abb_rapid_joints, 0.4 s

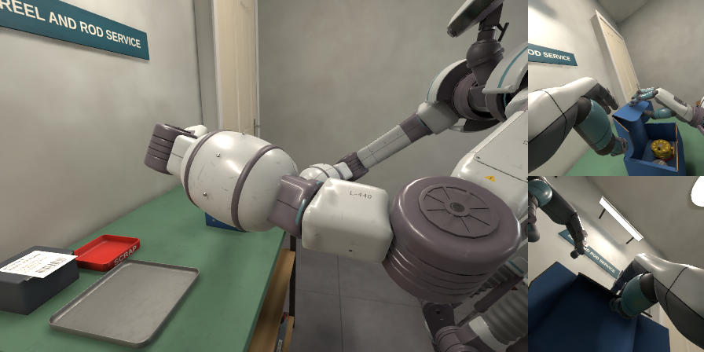R joints 75 24 -71 99 -72 -75 95, 838 7 1023, 99 -15 -7, 7 1 100, 10, tips 22 48 152, 30 78 157, 5 78 158. L joints 86 45 -47 77 134 -58 -55, 840 175 1052, 5 -70 -71, -38 65 -66, 70, tips 21 -13 153, 30 -103 154, 6 -103 154. Torso joints 423. Base. Camera 518 856 1211, 23 -94 -27, -97 -23 -1
T_ROB_R: MoveAbsJ [74.6,24.2,-71.3,98.7,-72.3,-75.0,94.7], vmax, fine, tool0;
T_ROB_R: g_MoveTo 9.7;
T_ROB_R: Set_thumb [22.0,48.0,151.5];
T_ROB_R: Set_index [30.0,78.1,157.2];
T_ROB_R: Set_middle [5.1,78.2,157.6];
T_ROB_L: MoveAbsJ [85.8,45.4,-47.0,77.1,134.0,-57.7,-55.3], vmax, fine, tool0;
T_ROB_L: g_MoveTo 70.0;
T_ROB_L: Set_thumb [21.4,-12.8,152.9];
T_ROB_L: Set_index [29.9,-102.9,154.4];
T_ROB_L: Set_middle [5.7,-103.3,154.2];
Set_torso [423.3];
Set_base [0.0,0.0,0.0];

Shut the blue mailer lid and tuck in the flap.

T_ROB_R: MoveAbsJ [73.8,23.8,-72.2,98.4,-71.8,-76.0,94.9], vmax, fine, tool0;
T_ROB_R: g_MoveTo 10.8;
T_ROB_R: Set_thumb [21.9,39.8,152.2];
T_ROB_R: Set_index [29.6,76.6,154.2];
T_ROB_R: Set_middle [6.1,75.4,153.7];
T_ROB_L: MoveAbsJ [85.8,45.2,-47.0,76.5,134.1,-57.9,-55.5], vmax, fine, tool0;
T_ROB_L: g_MoveTo 70.1;
T_ROB_L: Set_thumb [21.6,-12.2,153.0];
T_ROB_L: Set_index [29.9,-103.1,154.4];
T_ROB_L: Set_middle [5.8,-103.4,154.2];
